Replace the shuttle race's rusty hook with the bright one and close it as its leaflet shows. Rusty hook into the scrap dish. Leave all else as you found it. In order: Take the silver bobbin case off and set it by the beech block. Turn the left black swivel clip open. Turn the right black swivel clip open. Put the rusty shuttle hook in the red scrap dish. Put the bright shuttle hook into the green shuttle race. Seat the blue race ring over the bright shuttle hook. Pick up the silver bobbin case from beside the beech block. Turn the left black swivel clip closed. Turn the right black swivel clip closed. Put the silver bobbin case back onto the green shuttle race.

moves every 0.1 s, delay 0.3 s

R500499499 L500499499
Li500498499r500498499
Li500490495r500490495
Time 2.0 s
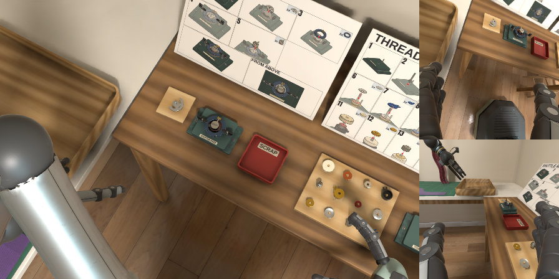C572 R566775280418507557556489582126t500425645i523574647m500574647r477574647e612792171 L433771317545573552589471464126t500576645i523426647m500426647r477426647e436658297

Li500486493r500486493
Li500480489r500480489
Li500485491r500485491
Li500487491r500487491
Li500491493r500491493
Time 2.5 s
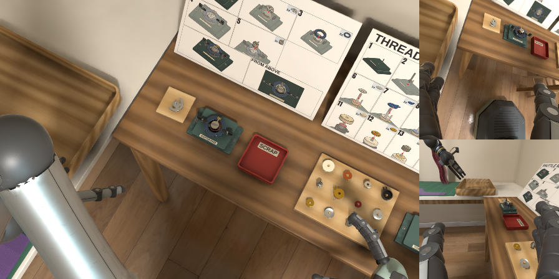C572 R566774280418507557556489582126t500425645i523574647m500574647r477574647e612792171 L433771317545573551589471464126t500576645i523415642m500426647r477415642e437658297

hold
hold
Ri500503499r500503499
Ri500511495r500511495
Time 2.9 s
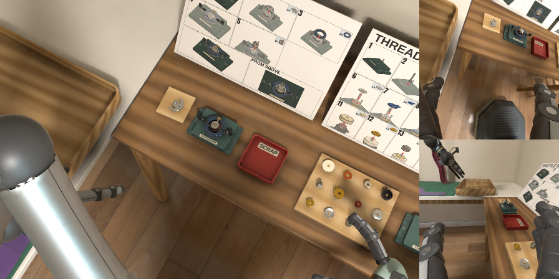C572 R566774280418507557556489582126t500425645i523574647m500574647r477574647e612792171 L433771317545573551589471464126t500576645i523399631m500426647r477399631e437658297

Ri500517491r500517491
Ri500521487r500521487
Ri500517489r500517489
Ri500511492r500511492
Ri500507494r500507494
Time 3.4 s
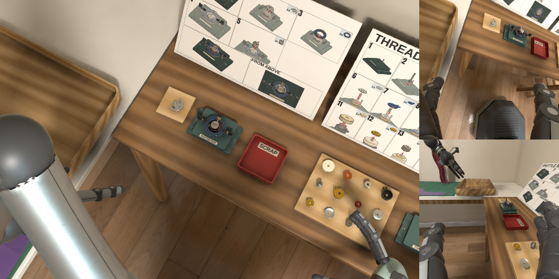C572 R566774280418507557556489582126t500425645i523583643m500574647r477583643e612792171 L433771317545573551589471464126t500576645i523398630m500426647r477398630e437658297

hold
hold
R500497499 L500497499
R500490499e500491500 L500490499e501491500
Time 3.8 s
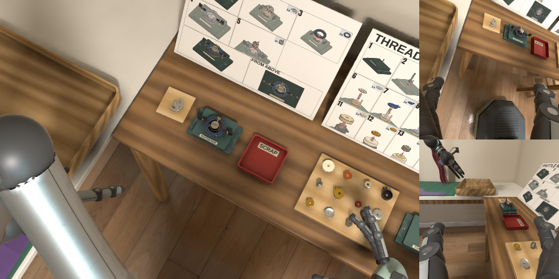C572 R566774280418507557556489582126t500424645i523600631m500574647r477600631e612792171 L433771317545573551589471464126t500576645i523398630m500426647r477398630e437658297

R500482499e500482500 L500481498e500482500
R500477498e500478500 L500476498e501477500
R500476498e501479501 L500476499e502478500
R500477499e501479501 L500477499e502479500
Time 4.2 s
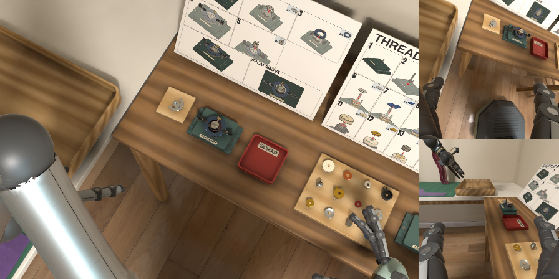C572 R566773281418507557556489582126t500424645i523602629m500574647r477602629e612791172 L433769317545573551589471464126t500576645i523398630m500426647r477398630e437656296

R501484499e499480500 L500483499e498483501
R501492499e498487499 L501491499e496490502
Re499496500 L500498499
hold
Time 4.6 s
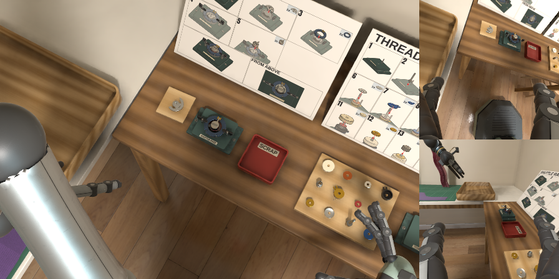C572 R566762280418507557556489582126t500424645i523602629m500574647r477602629e612781172 L433759317545573552589471464126t500576645i523398630m500426647r477398630e438646296

hold
hold
R497503509497507497500t500501500m500499500 L506502510501500501500t500499500m500501500e500493493
R493508520493513493500t500504500m500496500 L512506523502500502500t500496500m500505500e503493494
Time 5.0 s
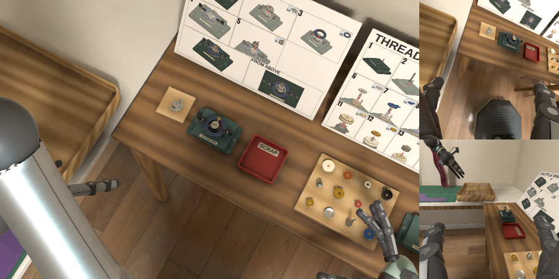C572 R566761280418507557556489582126t500424645i523602629m500574647r477602629e611778171 L433757317545573551589471464126t500576645i523398630m500426647r477398630e436644297

R491510527490518492500t500508500m500492500 L516510535503500503500t500492500m500508500e511499505
R491512531488520491500t500510500m500490500 L518513542503500504500t500490500m500510500e518505514
R491513533486521492500t500511500m500490500 L520513546503500505500t500489500m500510500e526510520
R491512533486521493500t500509500m500490500 L521513546503500505500t500491500m500510500e529512522
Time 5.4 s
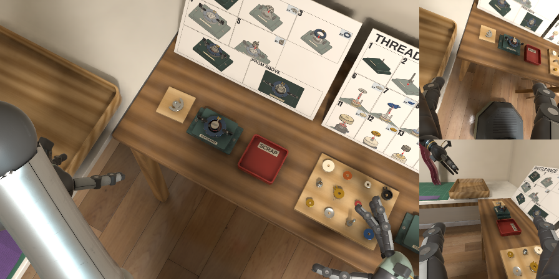C572 R565762285424514564563490577126t500426645i523602629m500572647r477602629e609780173 L436758323544573553589472464126t500574645i523398630m500428647r477398630e437642295

R491511532486521493500t500507499m500490499 L522513544504500504500t500493500m500511500
R490512532485521494500t500506499m500489499 L522513544504500504500t500494500m500511500
R490512532485521496500t500506500m500489500 L520513544504499504500t500494499m500511500
R491511532485520497500t500507500m500489500 L521512545504499504500t500493499m500511496
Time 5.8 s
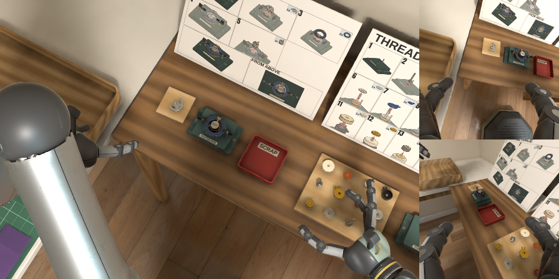C572 R561769300449536578583495556104t500438646i523602629m500559647r477602629e602784183 L444765343540573555590479462104t500562646i523398630m500441647r477398630e446646303

R492509528487517497500t500508500m500494500 L522513545503500504500t500493499m500511492e525515513
R494507521490513498500t500509500m500495500 L521513545503500504500t500492500m500511488e531520514
R497503511494507499500t500509500m500496500 L520512545504500505500t500491498m500510487e547529517
Rt500509500 L520512543504500505500t500491495m500510491e555536516
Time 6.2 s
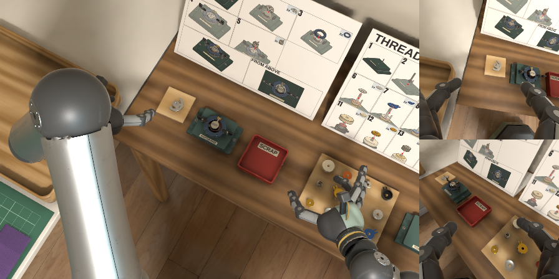C572 R557775315477556579596499528084t500444645i523602629m500546647r477602629e591787205 L453771363536572559591486462083t500555645i523398630m500454646r477398630e457652310

Rt500501500i500500501m500494500r500500501 L522512543504500504500t500491492m500510496e554542513
Rt500509499i500498502m500479497r500498502 L520512541504500504500t500491489m500510499e546542508
Rt500498499i500500501m500501500r500500501 L516510534503500503500t500490488m500505500e534536505
Rt500502500m500505501 L511507524502500502500t500490491m500504500e523526502
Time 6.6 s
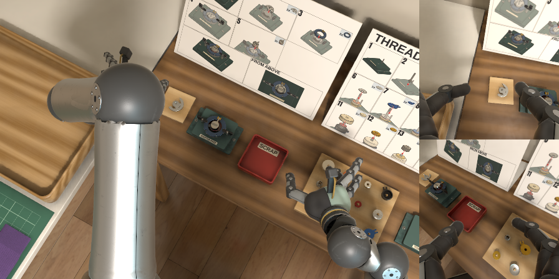C572 R556777321487564575599500517070t500454645i523602629m500541646r477602629e583786215 L461777384532572562592494460059t500546644i523398630m500469632r477398630e475664317

Rt500503500i500501499m500508501r500501499 L505502512t500492495e513514500
Rt500502500m500504500 L501499502501499501500t500493499e505505500
R500499498i500502498m500502500r500502498 Lt500494500
hold
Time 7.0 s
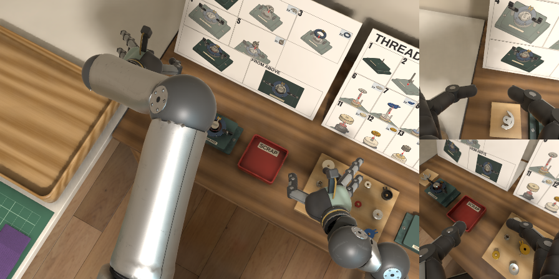C572 R556777321487564575599500517062t500456645i523603629m500536646r477603629e583786215 L469782400529571564591499460038t500533630i523398630m500477631r477398630e490679320

Lt500495499i500501500m500504498r500501500
Lt500499500i500500499m500500499r500500499
Lm500501499
R501498498 L500498498t500499501i500498498m500498501r500498498
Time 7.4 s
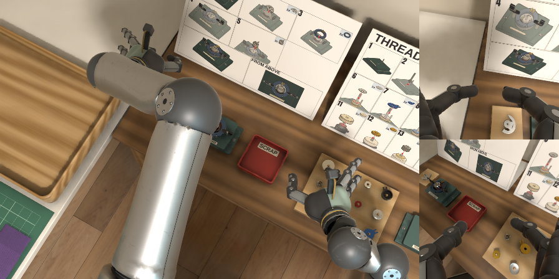C572 R556777321487564575599500517063t500458645i523601631m500539647r477601631e584786215 L469782401528571565592500460030t500526629i523398630m500478631r477398630e491679320

L500497497i500498498r500498498
Lt500499500
hold
L501499499i500498498r500498498
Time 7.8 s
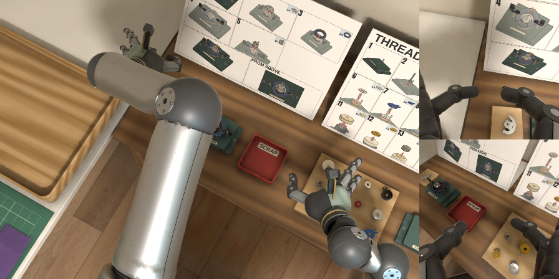C572 R556777321487564575599500517063t500458645i523601631m500539647r477601631e583786215 L469782401528571565592500460027t500524629i523402633m500480630r477402633e491679320

hold
Le508510500
L499499498e521524498
R501499498 Le527535497
Le526537495
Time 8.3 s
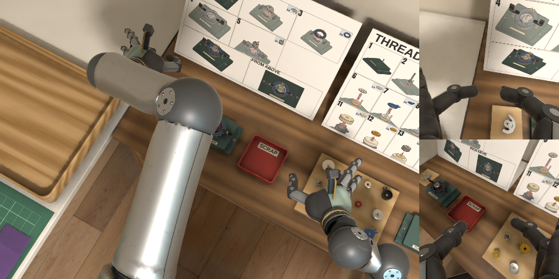C572 R556777321487564575599500517063t500458645i523601631m500539647r477601631e582786215 L469782401528571565592500460027t500523629i523404635m500479631r477404635e492679320

L500499499e523541494
L500498499501500500500e519541492
L500499499e516543492
Le511544491
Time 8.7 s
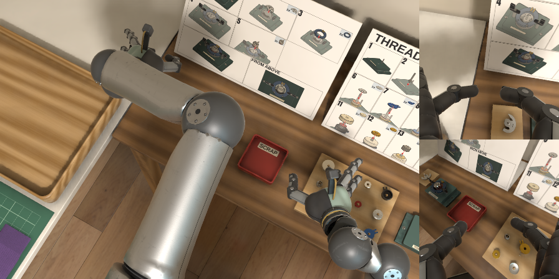C572 R556777321487564575599500517063t500458645i523601631m500539647r477601631e582786215 L469782400528571565592500460027t500523629i523404635m500478631r477404635e502692318

Re504500499 L499499499e507543491
Le503543490
Le500541490
Le498540489
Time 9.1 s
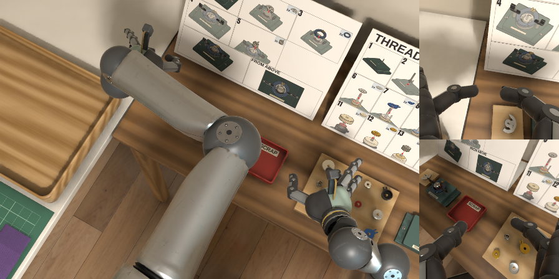C572 R556777321487564575599500517063t500458645i523601631m500539647r477601631e582786215 L469782401528571565592500460027t500523629i523404635m500478631r477404635e509710315

Le494541488
L499498498e491538488
Le489536488
L499498499e489534487
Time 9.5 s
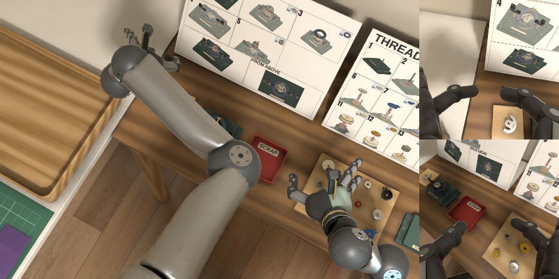C572 R556777321487564575599500517063t500458645i523601631m500539647r477601631e581787214 L469782401528571565592500460027t500523629i523404635m500478631r477404635e509729311

Le488533486
Le489528486
Le492524486
Le494520486
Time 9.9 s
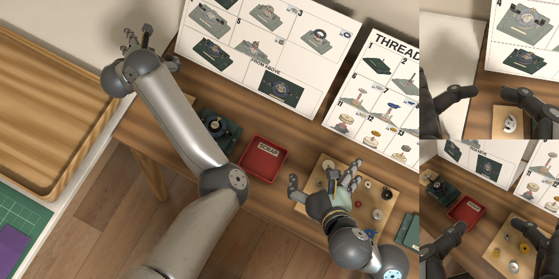C572 R556777321487564575599500517063t500458645i523601631m500539647r477601631e581786214 L469782401528571565592500460027t500523629i523404635m500478631r477404635e505745305

Le496517487
Le498514488
hold
hold
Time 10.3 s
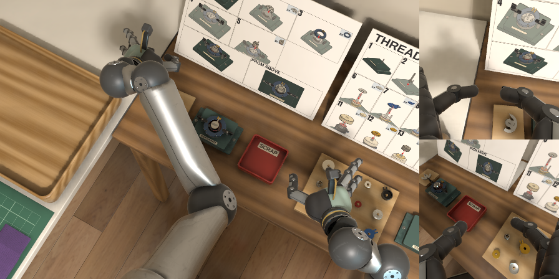C572 R556777321487564575599500517063t500458645i523601631m500539647r477601631e582786214 L469782401528571564592500460027t500523629i523404635m500478631r477404635e499757299

hold
hold
hold
L499498499
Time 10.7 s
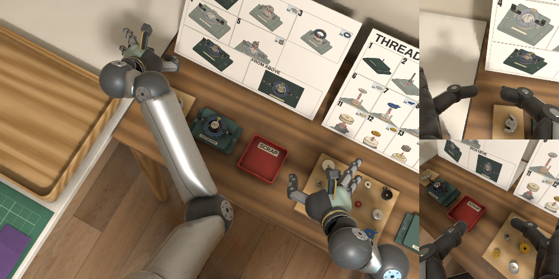C572 R556777321487564575599500517063t500458645i523601631m500539647r477601631e581786214 L469782401528571565592500460027t500523629i523404635m500478631r477404635e498761295

L497497500500499501500e498503499
L495496500501498502500e497505496
L493495500501497502500e497506496
L493493502502497502500e496506496
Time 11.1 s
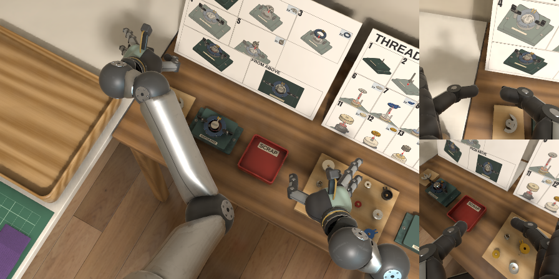C572 R556777321487564575599500517063t500458645i523601631m500539647r477601631e581786214 L468782401528571565592500460027t500523629i523404635m500478631r477404635e499761295

L492491502502497502500e495507495
L493491502502496502500e493508494
L494489502503496502500e493509493
L496488501503496502500e492510492
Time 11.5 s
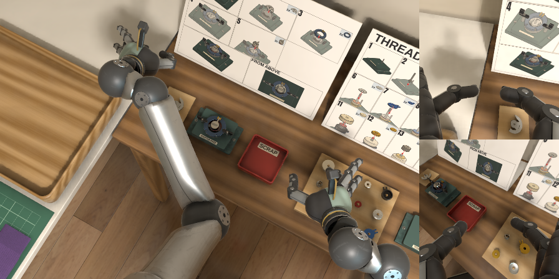C572 R556777321487564575599500517063t500458645i523601631m500539647r477601631e581787215 L465780402523571567593504464027t500523629i523404635m500478631r477404635e497764293

L499487500503496502500e490511490
L503487499504497501500e490512489
L507488498504498501500e490512489
L511489496504498501500e489511488
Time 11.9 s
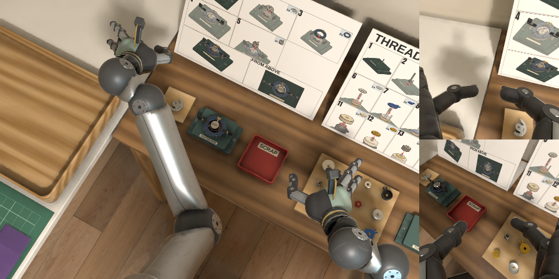C572 R556777321487564575599500517063t500458645i523601631m500539647r477601631e581787215 L463775403516569570595508470027t500523629i523404635m500478631r477404635e492769290

L516490494504499500500e489511487
L520493491504500499500e488511487
L524496488503501498500e488511486
L526499485502502498500e488510486
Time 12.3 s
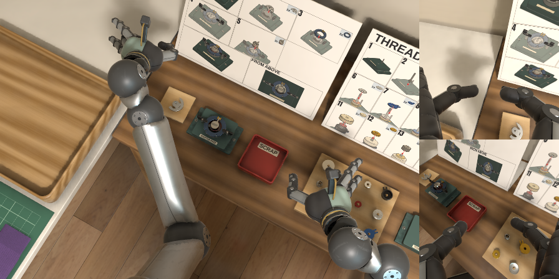C572 R556777321487564575599500517063t500458645i523601631m500539647r477601631e581786214 L466771403512566574596511474027t500523629i523404635m500478631r477404635e487774285

L528503482501503498500e488509486
L529506478500504498500e488508486
L528509476499504497500e489507487
L528513474498504497500e490507487
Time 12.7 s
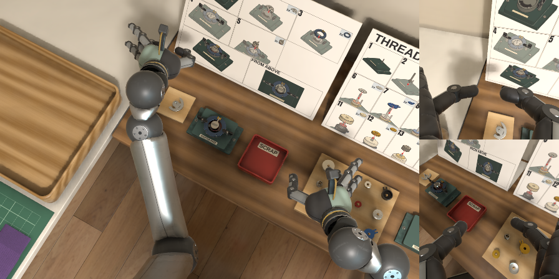C572 R556777321487564575599500517063t500458645i523601631m500539647r477601631e581787215 L477770397514563577596511473027t500523629i523404635m500478631r477404635e480780278

L527515472497504497500e491506487
L523515472496504498500e492505489
L520516472496504498500e493504490
L517516472496503498500e494503490
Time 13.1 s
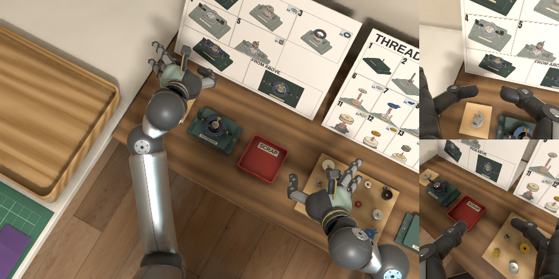C572 R556777321487564575599500517063t500458645i523601631m500539647r477601631e581786215 L490775386520564575594507468027t500523629i523404635m500478631r477404635e474784271

L515516474495503499500e495503492
L512514478496503499500e496502495
L509512481496502499500e497501496
L506510484e499500496
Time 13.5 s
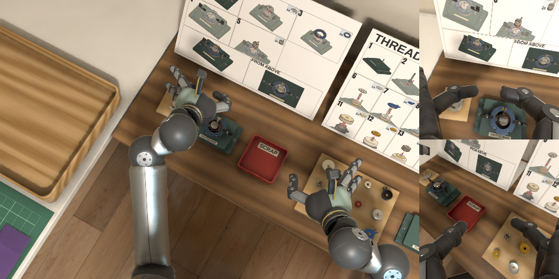C572 R556777321487564575599500517063t500458645i523601631m500539647r477601631e581787215 L499782374525567570593503463027t500523629i523404635m500478631r477404635e469786265

Re506499500 L504506488498501500500e498500498
L503503492498501500500e501499501
Le501499502
hold
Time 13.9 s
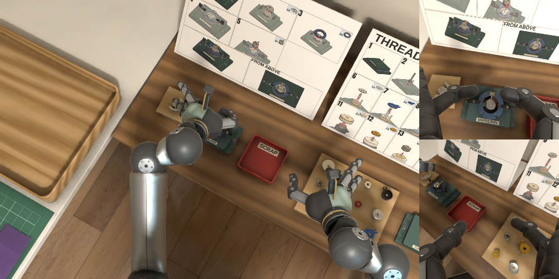C572 R556777321487564575599500517064t500458645i523601631m500539647r477601631e581787215 L503788367528570566592501461027t500523629i523404635m500478631r477404635e466787261

hold
L500499499
hold
L501498499501501500500
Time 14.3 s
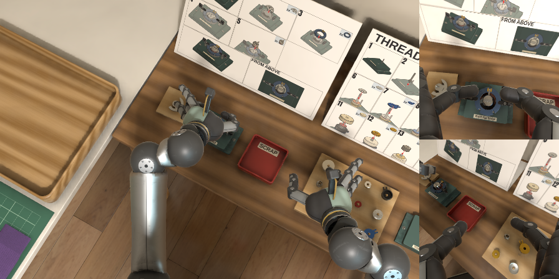C572 R556777321487564575599500517064t500458645i523601631m500539647r477601631e582786215 L503788365528571565592500460027t500523629i523404635m500478631r477404635e466787261

L503497501502503500500
L507495504503506499500e491498509
L512494507504509499500e485496514
L515493508505512500500e478494516
L516493507505515500500e472491519
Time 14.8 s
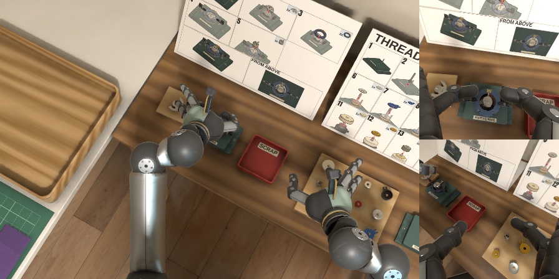C572 R556777321487564575599500517064t500458645i523601631m500539647r477601631e582786215 L504788366529570565591500458027t500523629i523404635m500478631r477404635e465787262

L516495505505517499500e468488520
L516497503505519500500e464485521
L513500500504520500500e462481523
L508502497502520500500e461478522
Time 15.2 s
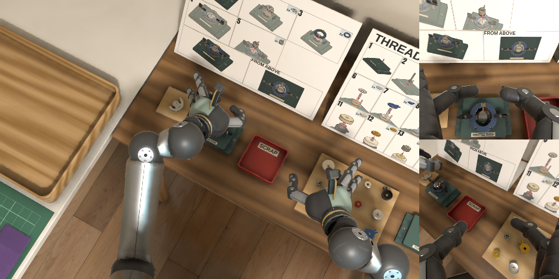C572 R556777321487564575599500517064t500458645i523601631m500539647r477601631e581786215 L510786370541566563582503443027t500523629i523404635m500478631r477404635e456784268

L502505495501520500500e462475521
L496506494499519500500e462472520
L491507493498516501500e465471518
L486507492498514501500e468471515
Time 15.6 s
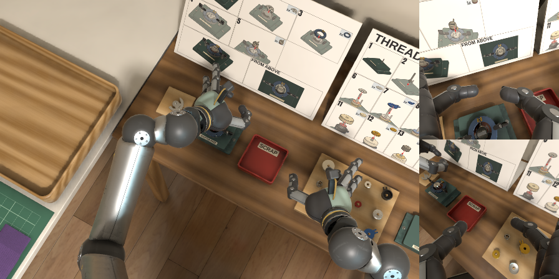C572 R556777321487564575599500517064t500458645i523601631m500539647r477601631e582786215 L516786370557563552563507422027t500523629i523404635m500478631r477404635e439777277

L483506492497513501500e472472512
L482504494497510500500e478475510
L483503495497507500500e481478508
L487502495497505500500e487484506
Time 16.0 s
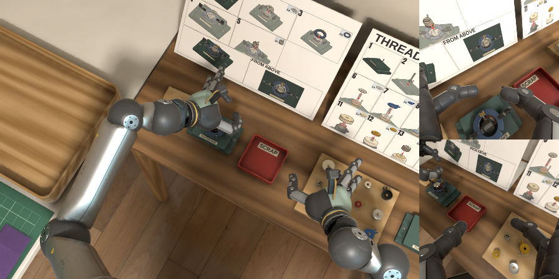C572 R556777321487564575599500517064t500458645i523601631m500539647r477601631e581787215 L513790367567565535541507409027t500523629i523404635m500478631r477405635e423764284

L490500497498504500500e492488504
L495499498e497494503
L499499498
hold
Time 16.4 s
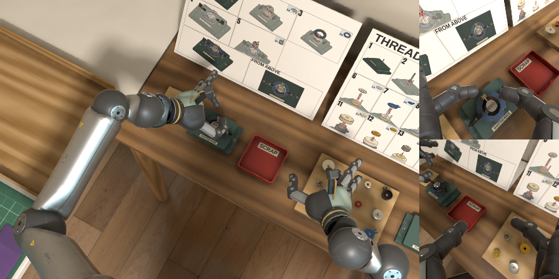C572 R556777321487564575599500517064t500458645i523601631m500539647r477601631e581787215 L506792365571567524530502405027t500523629i523404635m500478631r477405635e414755287

hold
L496513495
L492526491500501501500
L493528492
